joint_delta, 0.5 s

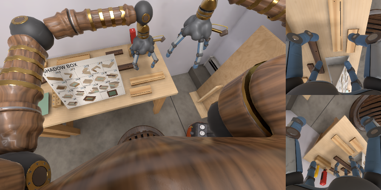R joints 79 92 -78 130 99 -98 -38, 494 -382 299, 0 0 -100, 0 100 0, 195, tips 0 -110 179, 109 0 179, 0 109 179, -109 0 179. L joints 8 89 -92 97 89 -88 129, 579 -154 194, -1 0 -100, -77 -64 1, 120, tips 0 70 179, 69 0 179, 0 -69 179, -69 0 179. Torso joints 322. Base. Camera 95 -20 743, 40 -11 -91, -26 -97 0

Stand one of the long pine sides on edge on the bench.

R531495500513498498481500t500500500i500500500m500500500r500500500 L428443444453431554581501t500500500i500500500m500500500r500500500 T501 B500500500
